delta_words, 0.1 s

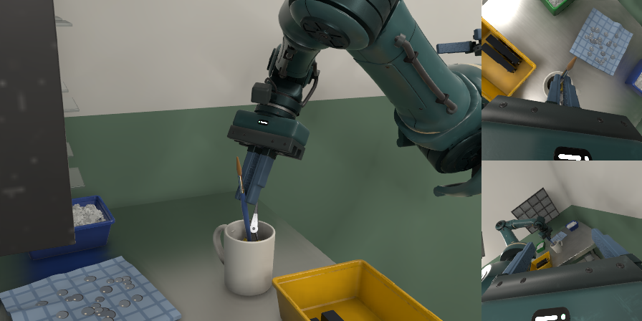R 450 69 1013, -97 7 -23, -20 31 93, 110. L 17 274 667, -31 86 -40, -80 -1 60, 7. Camera 1334, 1 31 95, 100 -3 0

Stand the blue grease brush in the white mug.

R right 0 L right 0 tipaway 0 close 7
